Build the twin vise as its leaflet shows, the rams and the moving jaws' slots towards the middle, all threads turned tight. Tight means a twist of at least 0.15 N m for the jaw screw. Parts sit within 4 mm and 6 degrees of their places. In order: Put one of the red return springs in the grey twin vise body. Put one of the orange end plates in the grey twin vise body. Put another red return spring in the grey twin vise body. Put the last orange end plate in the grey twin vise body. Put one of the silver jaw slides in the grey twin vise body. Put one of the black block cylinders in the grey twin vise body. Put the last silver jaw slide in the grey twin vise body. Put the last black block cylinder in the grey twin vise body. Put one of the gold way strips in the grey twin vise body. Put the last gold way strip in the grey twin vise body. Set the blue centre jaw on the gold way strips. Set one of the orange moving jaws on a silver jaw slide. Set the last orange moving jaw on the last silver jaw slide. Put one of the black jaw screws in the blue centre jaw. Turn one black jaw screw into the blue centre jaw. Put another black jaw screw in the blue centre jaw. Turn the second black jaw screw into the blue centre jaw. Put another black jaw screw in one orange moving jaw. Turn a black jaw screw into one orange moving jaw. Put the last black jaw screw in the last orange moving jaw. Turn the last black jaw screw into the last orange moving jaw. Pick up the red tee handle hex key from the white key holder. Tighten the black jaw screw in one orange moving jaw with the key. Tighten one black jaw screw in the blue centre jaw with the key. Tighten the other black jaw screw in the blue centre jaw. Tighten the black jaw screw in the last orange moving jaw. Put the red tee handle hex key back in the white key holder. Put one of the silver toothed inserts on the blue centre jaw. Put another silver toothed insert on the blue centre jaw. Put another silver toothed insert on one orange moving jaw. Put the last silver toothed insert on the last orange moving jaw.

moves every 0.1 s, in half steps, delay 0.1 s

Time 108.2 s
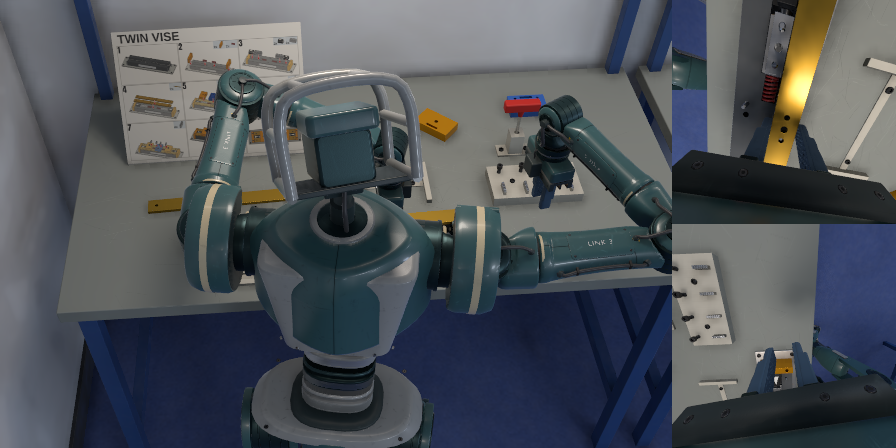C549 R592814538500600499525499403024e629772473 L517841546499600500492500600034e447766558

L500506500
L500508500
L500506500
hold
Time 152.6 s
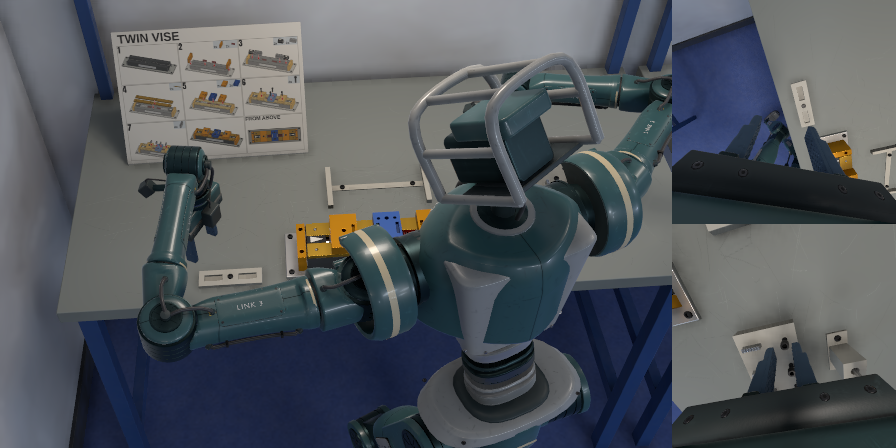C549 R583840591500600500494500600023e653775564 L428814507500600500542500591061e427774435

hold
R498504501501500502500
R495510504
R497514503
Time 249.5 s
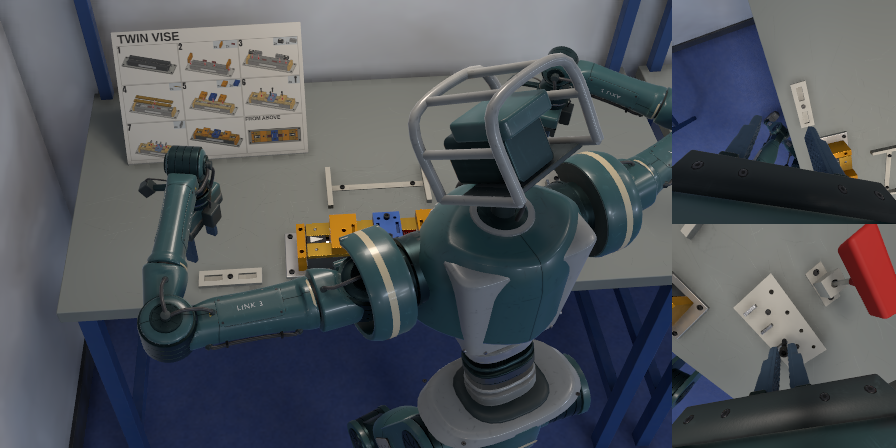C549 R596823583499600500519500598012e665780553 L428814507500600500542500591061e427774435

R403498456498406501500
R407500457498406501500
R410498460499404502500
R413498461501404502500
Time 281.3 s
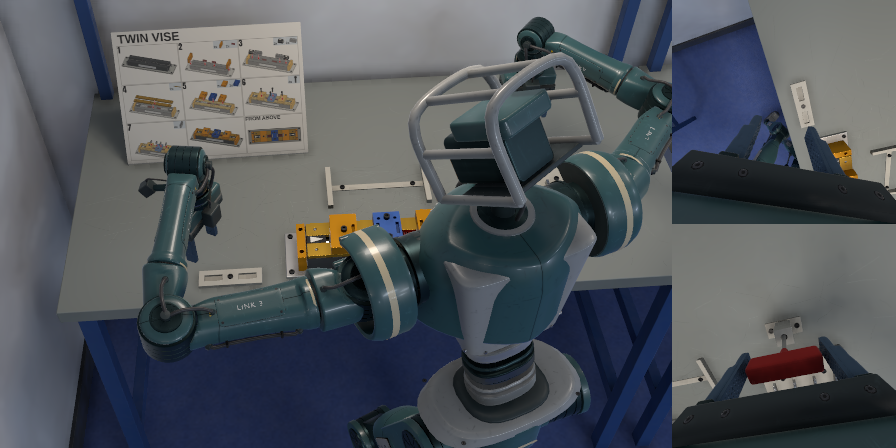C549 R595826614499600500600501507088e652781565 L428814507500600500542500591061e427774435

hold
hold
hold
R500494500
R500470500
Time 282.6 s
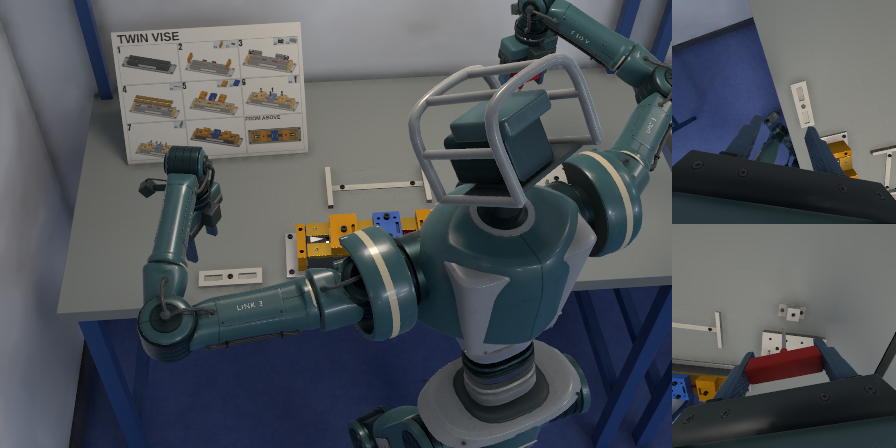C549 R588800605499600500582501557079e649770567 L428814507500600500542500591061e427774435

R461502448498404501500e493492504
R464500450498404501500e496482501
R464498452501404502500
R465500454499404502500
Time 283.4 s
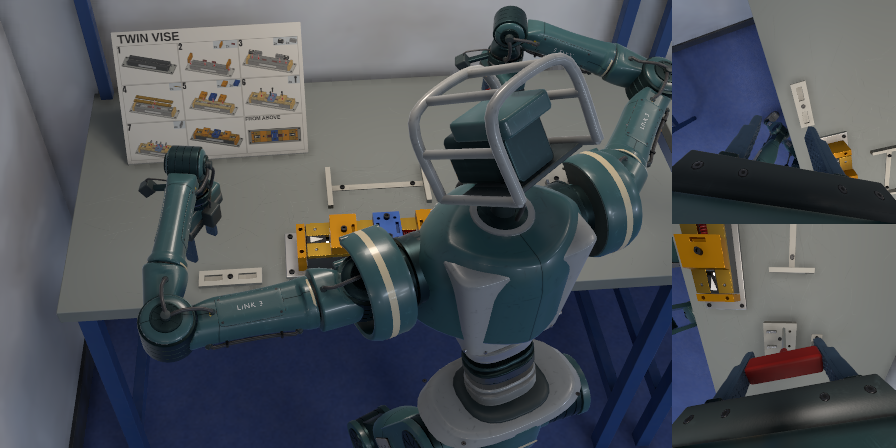C549 R572801583500600500453500588079e643767570 L428814508500600500542500591061e427774435

R468500457498404501500e478500512
R468500457498404501500e475502513
R468500457500404500500e472494512
R468500457500404500500e473484509
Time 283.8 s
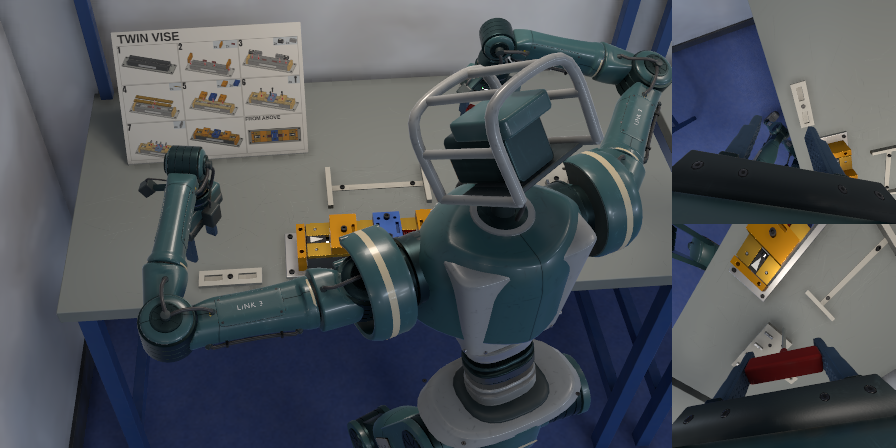C549 R565801574500600500406500534079e637766573 L428814507500600500542500591061e427774435

R468500457498404501500e472486510
R467500455498404501500e464494512
R465500456499404502500e460502513
R465500454501404502500e458504513
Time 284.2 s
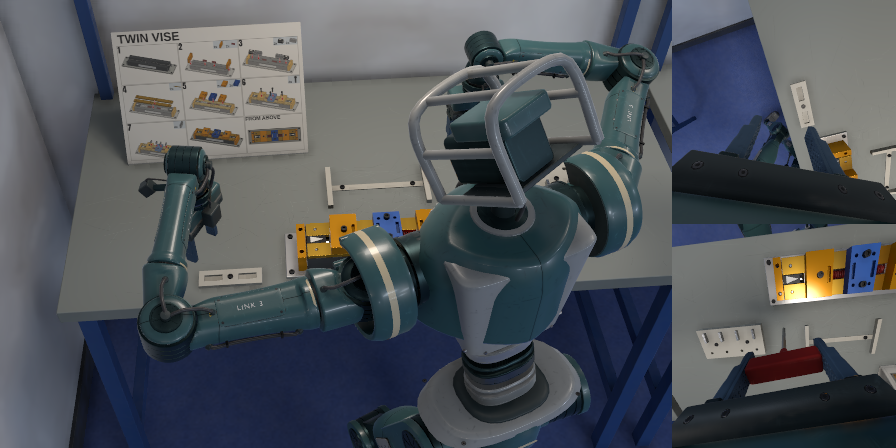C549 R558801564500600500407500463079e629765575 L428814507500600500542500591061e427774435

R464500452500404500500e457484510
R462500450500404500500e452476507
R461500448498404501500
R458500443498404501500
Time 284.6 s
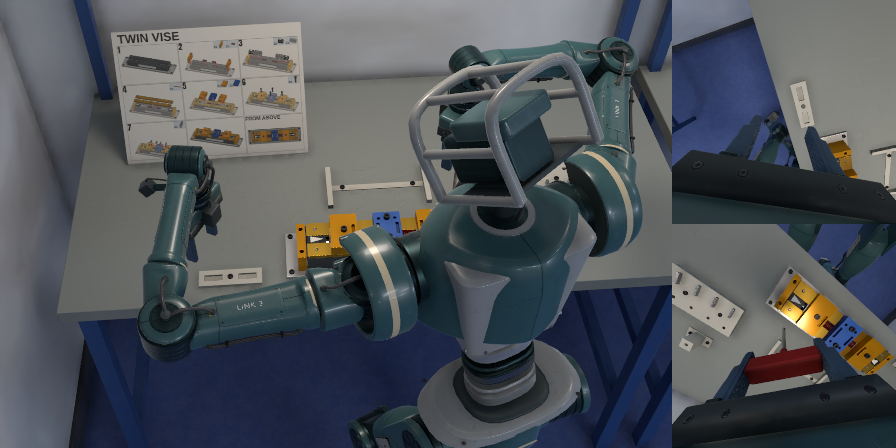C549 R550801553500600500455500410079e618762577 L428814507500600500542500591061e427774435

R457504441501406502500
R461512448501418502500
R470520458498436501500e448508500
R484518478498464501500e473506499
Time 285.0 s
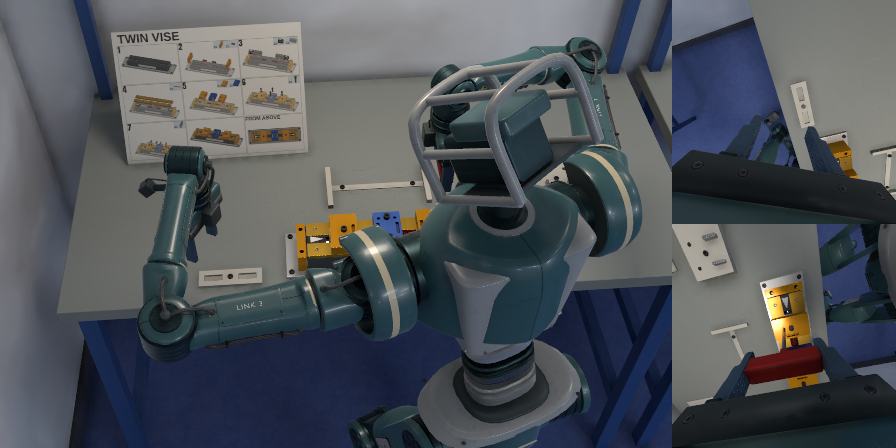C549 R541803542500600500519500402079e605764578 L428814507500600500542500591061e427774435

R494510493500488500500
hold
hold
hold
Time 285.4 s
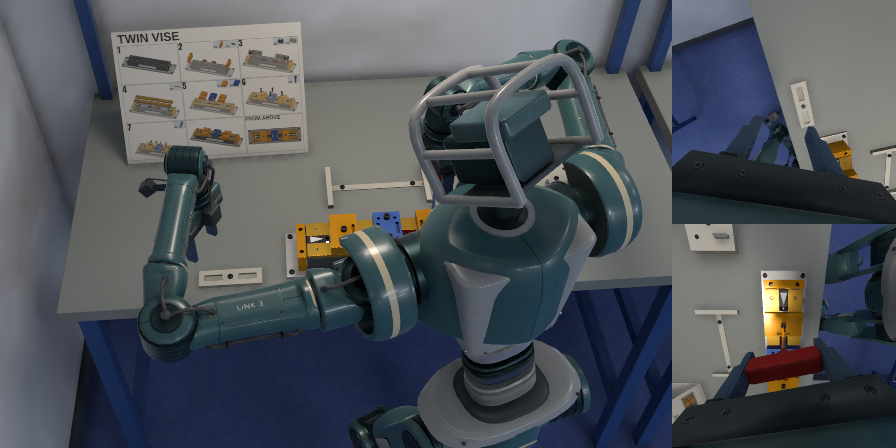C549 R540805540500600500529500404079e603765578 L428814507500600500542500591061e427774435

R502506501500518500500
R503512503500534500500
R502512501500536500500
R500510500500532500500
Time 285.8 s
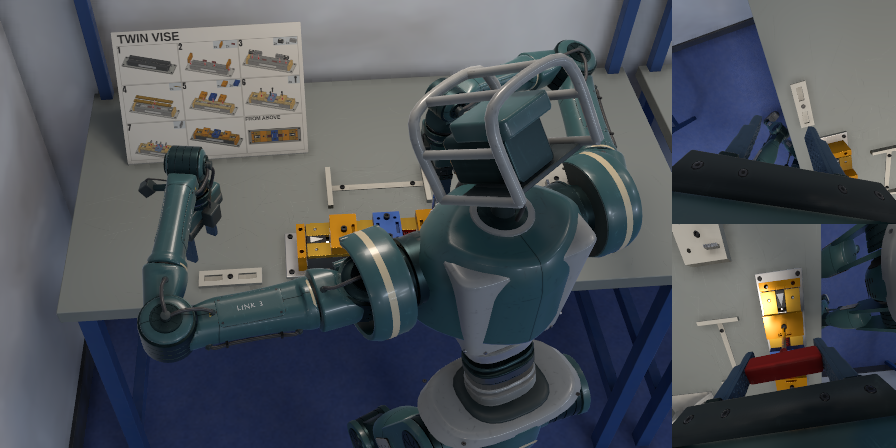C549 R540807540500600500511500401079e604765578 L428814508500600500542500591061e427774435

R500510500500532500500
R500508500500542500500
R500504500500570500500
R500502500500596500500e505480496
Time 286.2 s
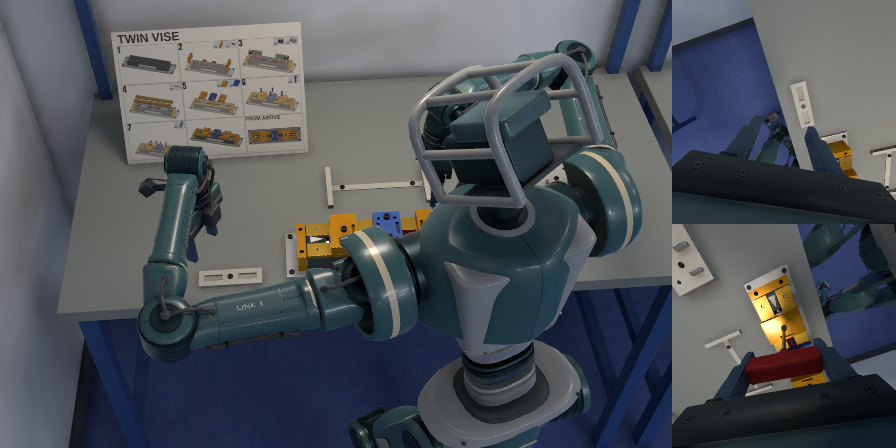C549 R540809540500600500474500403079e605765578 L428814507500600500542500591061e427774435

R500502500500608500500
R500502500500612500500
R500502500500612500500e505476495
R500502500500612500500
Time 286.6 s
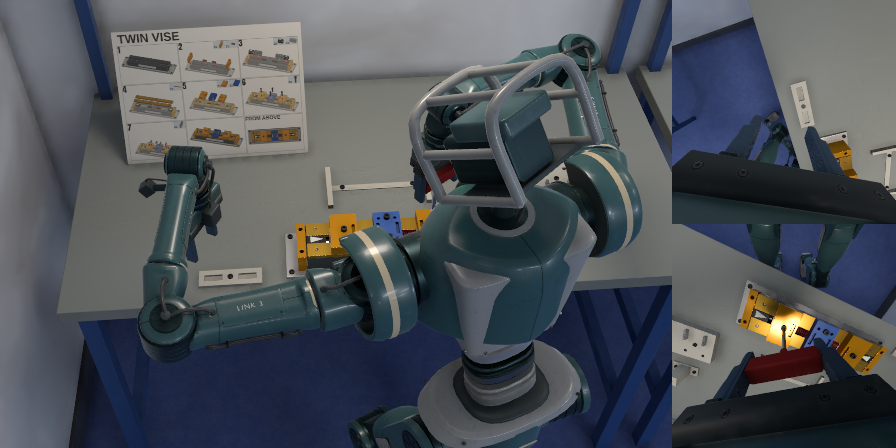C549 R540809540500600500411500454079e606760577 L428814507500600500542500591061e427774435

R500502500500610500500
R500502500500610500500e504476493
R500502500500612500500
R500502500500610500500
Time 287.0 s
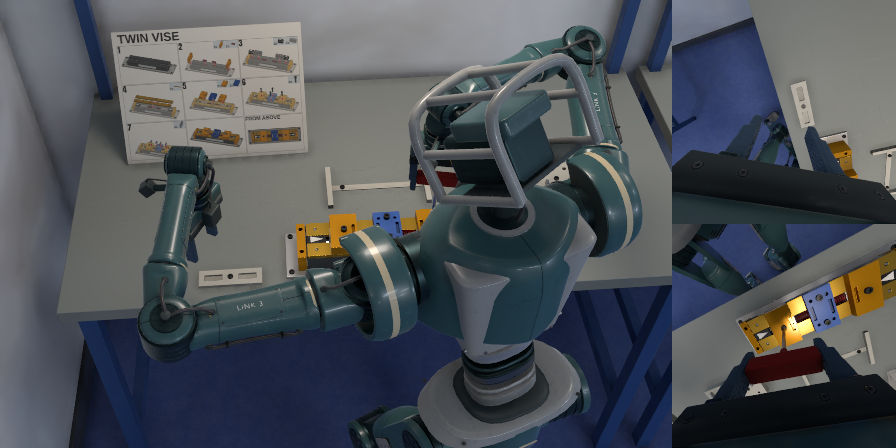C549 R540809540500600500406500534079e607754576 L428814507500600500542500591061e427774435

R500502500500596500500
R498502501500582500500e502478493
R498502501500574500500
R500502500502574499500
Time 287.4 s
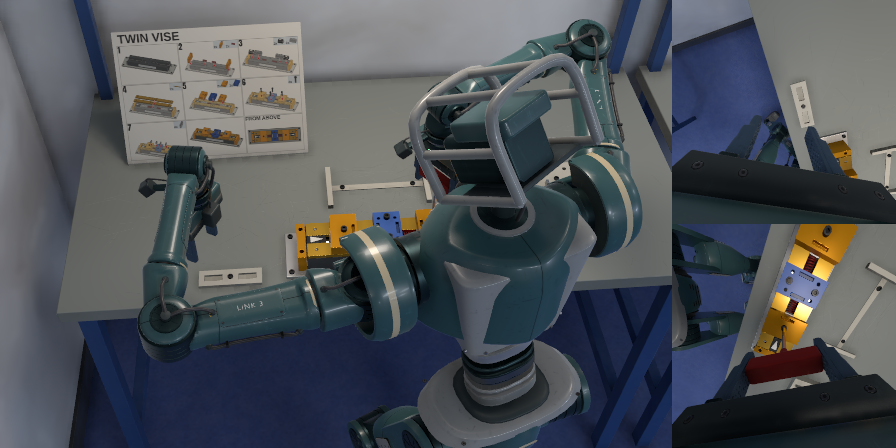C549 R540809540500600500447500585079e608750575 L428814507500600500542500591061e427774435

R500502500500574500500
R501502502500574500500
R501502502500574500500e504478491
R500502500502574499500
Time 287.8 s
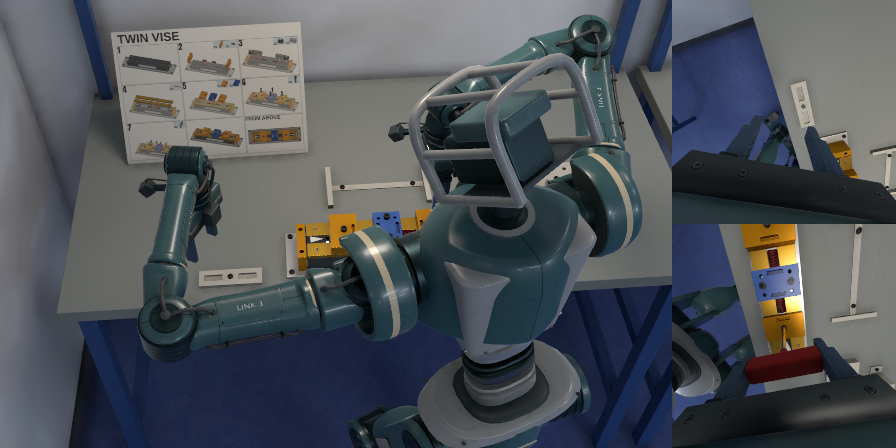C549 R540809540500600499500501600079e608746573 L428814507500600500542500591061e427774435

R500502500502574499500
R500500500502574499500
R501500502500574500500
R499500502500574500500
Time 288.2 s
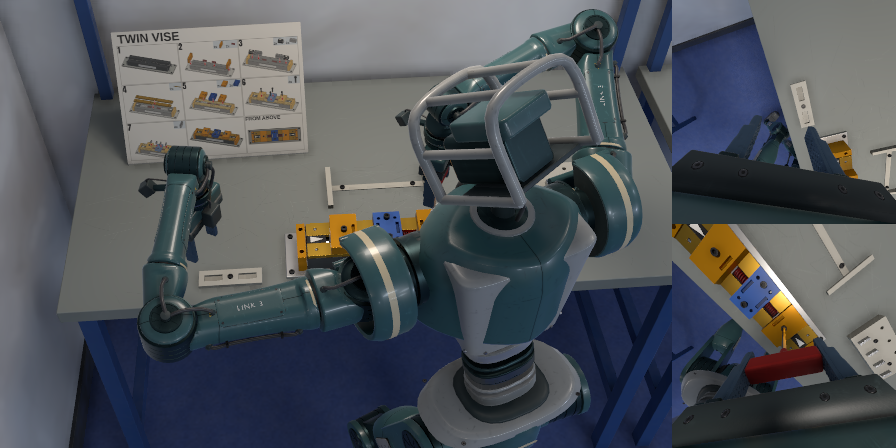C549 R540809540500600500546501589079e608743572 L428814507500600500542500591061e427774435

R499500502502576499500e498474486
R498500501502574499500
R500500500500478500500
hold
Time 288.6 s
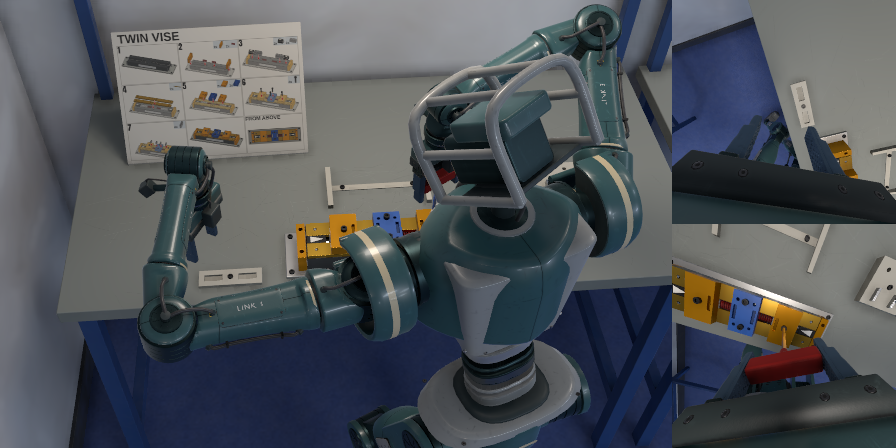C549 R540809540500600499573500569079e608740570 L428814507500600500542500591061e427774435

hold
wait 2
R500496500
R500492500
R500484500
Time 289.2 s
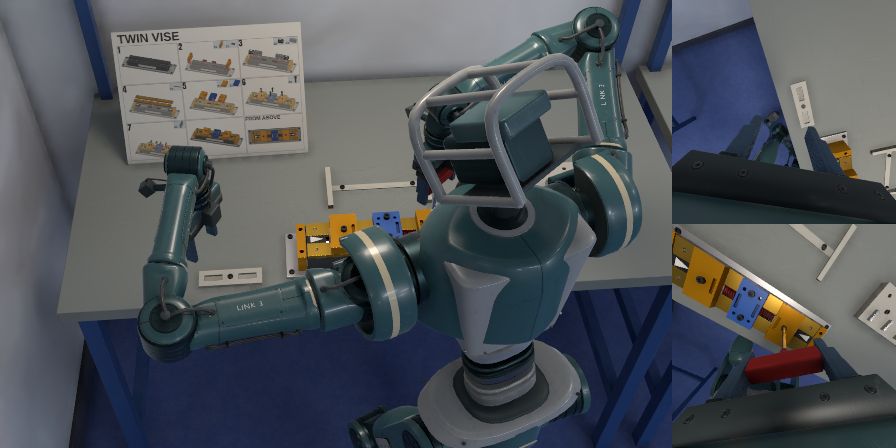C549 R541809540500600499566501575079e608741571 L428814508500600500542500591061e427774435

R498478501500496500500
R496464501500476500500
R494464502500452500500
R486476504500428500500
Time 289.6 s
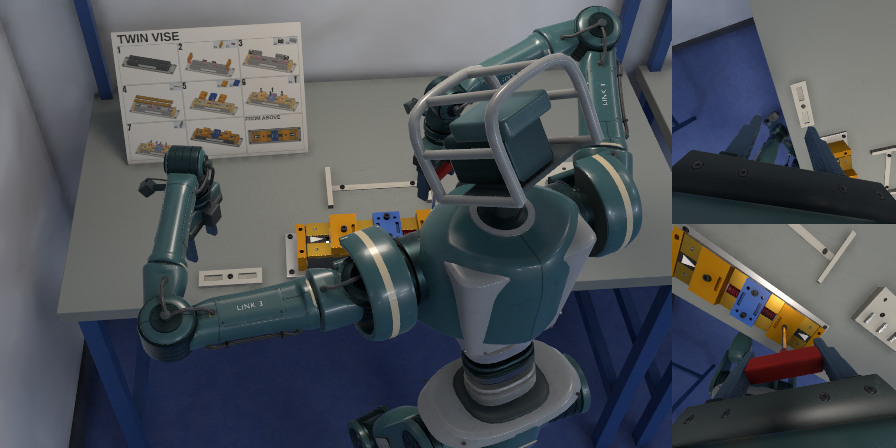C549 R540804540500600499556501583079e609741570 L428814507500600500542500591061e427774435

R479488506500408500500
R476496504500400500500
R478498504500398500500e476524511
R479500506500398500500e477522508
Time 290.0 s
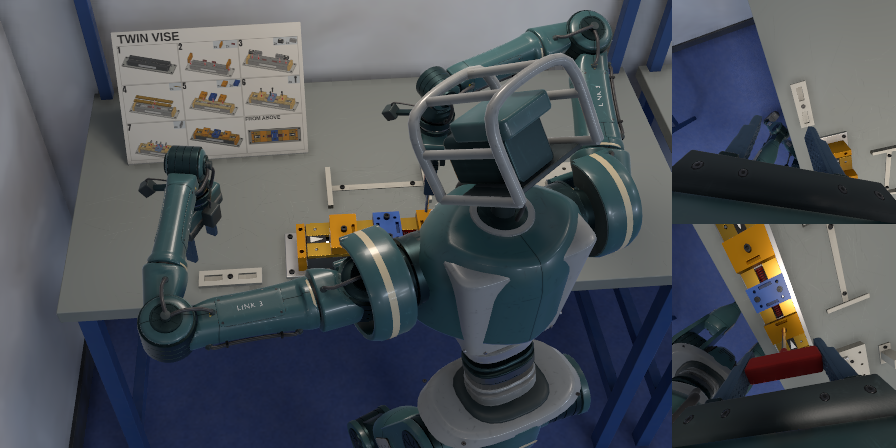C549 R536801541501600499491501600079e604746573 L428814507500600500542500591061e427774435

R481500505500398500500e477524508
R481500505501400502500e479526508
R480500503501398502500e479526508
R480502503500398500500e479526508
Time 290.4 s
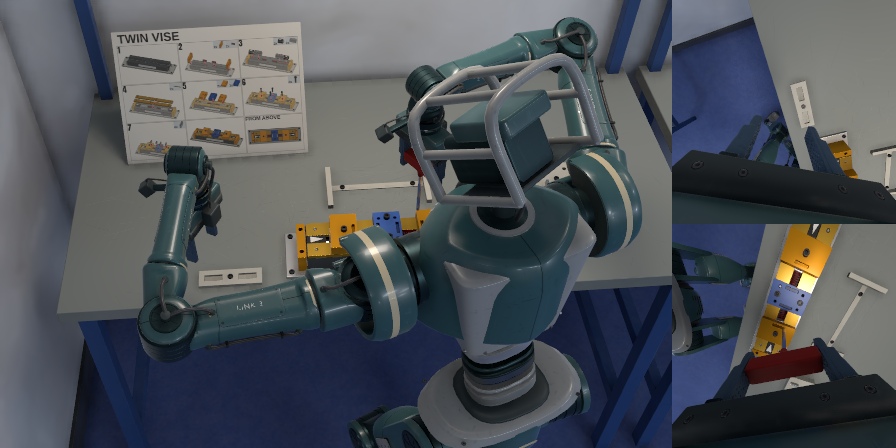C549 R531801542500600500425500566079e599752575 L428814507500600500542500591061e427774435

R480502503500398500500e479524506
R483502505500400500500e480522503
R483502505500400500500
R481502505500398500500
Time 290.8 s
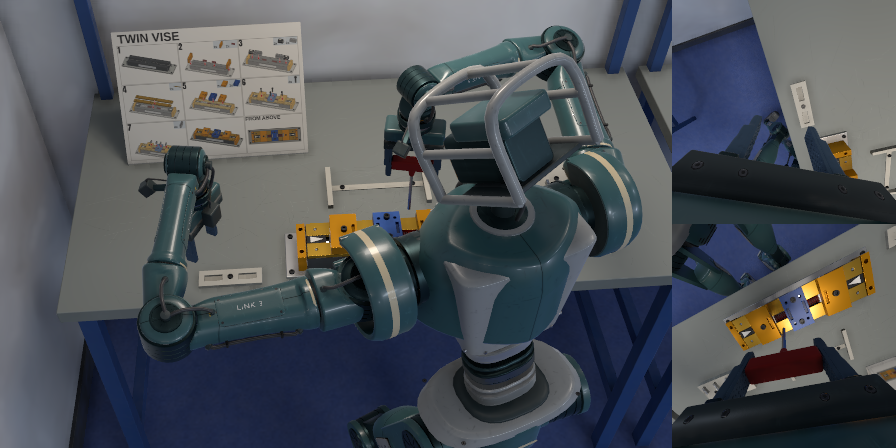C549 R527801543500600501400500496079e594757576 L428814507500600500542500591061e427774435

R480502503500398500500
R480502503500398500500
R478502504500398500500
R479504506500398500500
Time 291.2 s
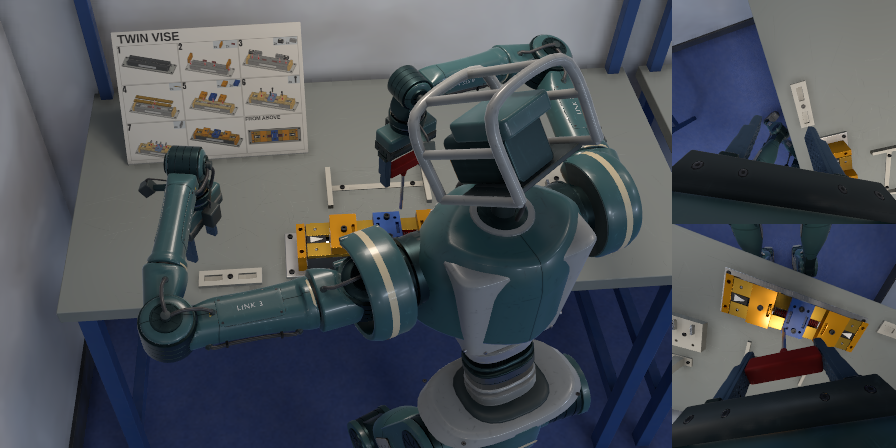C549 R523802544500600501431500428079e590762576 L428814507500600500542500591061e427774435

R479506506500398500500
R478510504500398500500
R480516503500406500500e485514498
R488514501500442500500
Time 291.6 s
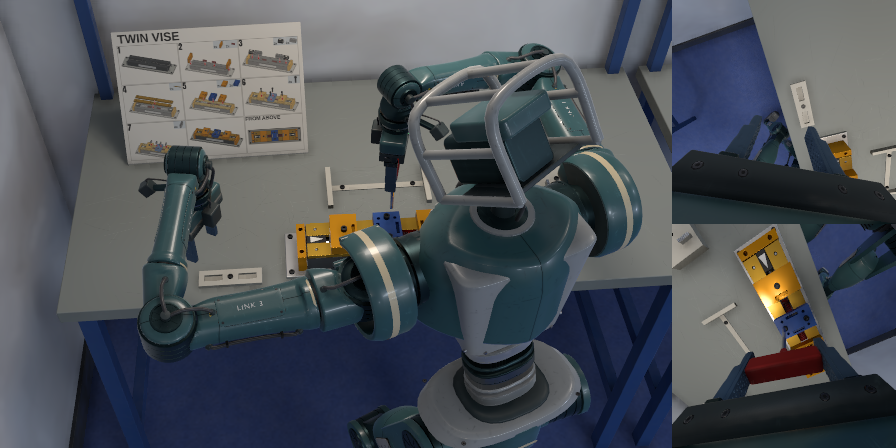C549 R518804545499600500500500400079e585766575 L428814507500600500542500591061e427774435

R496508501500478500500
hold
hold
R500500500
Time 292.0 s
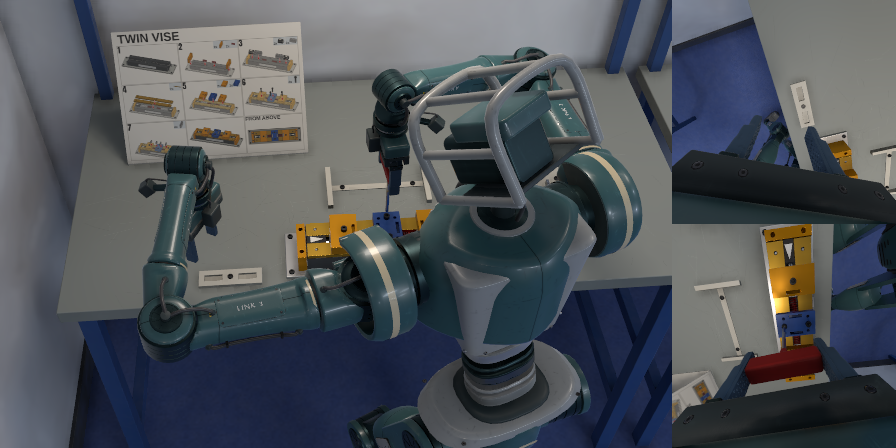C549 R517805545500600500518500402079e585767575 L428814507500600500542500591061e427774435

hold
R500500500500502500500
R499504498498518501500
R501510498499532502500
R502512499500534500500
R500510500500532500500
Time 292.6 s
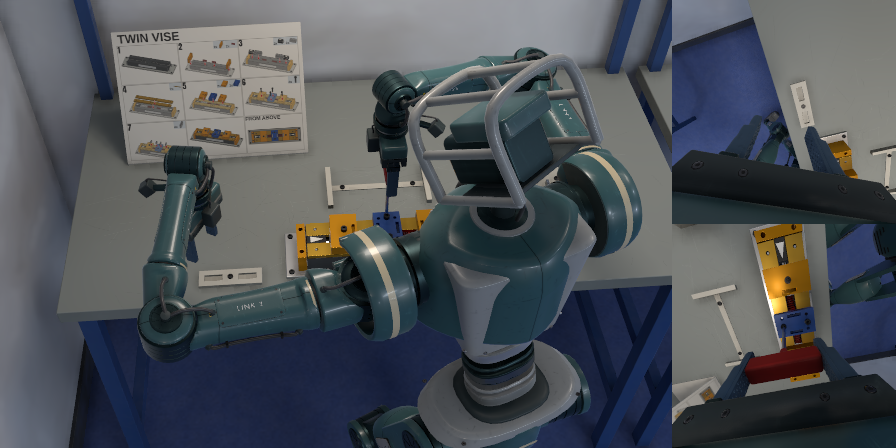C549 R517807545499600500502500400079e586767576 L428814507500600500542500591061e427774435

R498508499500534500500
R500508500500542500500
R500504500500570500500
R500504500498596501500
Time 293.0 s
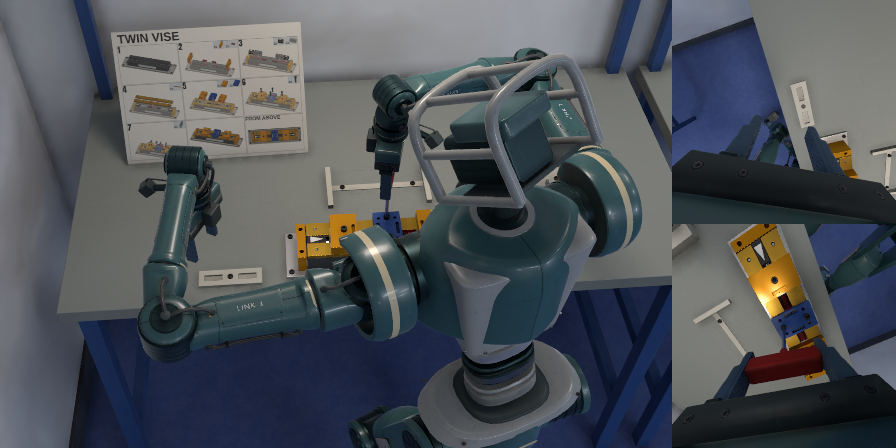C549 R517809545499600500471500404079e586767576 L428814507500600500542500591061e427774435

R500504500498608501500
R500504500498610501500
R500500500500612500500e501482498
R500500500500612500500
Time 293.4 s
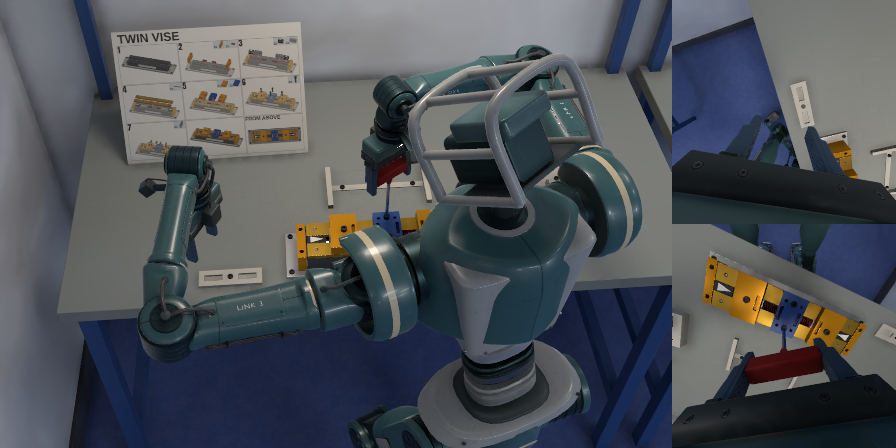C549 R517809545499600500411499455079e586764576 L428814507500600500542500591061e427774435

R500500500500612500500
R500500500498612501500
R500500500498610501500e503482497
R498500501500608500500
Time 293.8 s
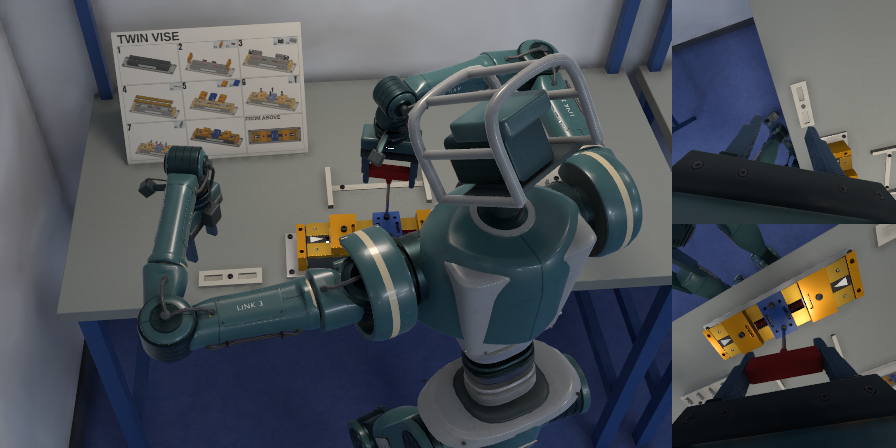C549 R517809545499600500407499536079e587761575 L428814507500600500542500591061e427774435

R498500501500596500500
R500500500500582500500
R500500500500576500500
R500500500500574500500
